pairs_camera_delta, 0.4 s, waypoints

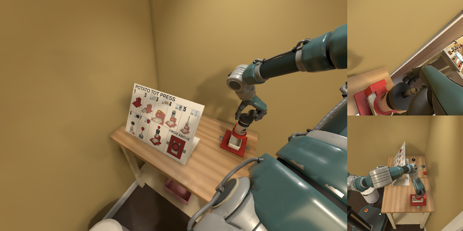R 343 8 566, 0 78 63, 100 0 0, 70, tips 15 4 124, 23 89 126, 6 89 126, -10 41 63, -22 40 56. Base. Camera 562, 0 -77 -64

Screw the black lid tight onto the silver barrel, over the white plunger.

position x=-2 y=+0 z=+0 rotation rx=-0.2 ry=-36.9 rz=-29.7 grip=-1 thumb thumb_x=+0 thumb_y=+1 thumb_z=+0 index index_x=+1 index_y=+1 index_z=+0 middle middle_x=+0 middle_y=+0 middle_z=+0 ring ring_x=+0 ring_y=-1 ring_z=+2 little little_x=+0 little_y=+0 little_z=+3
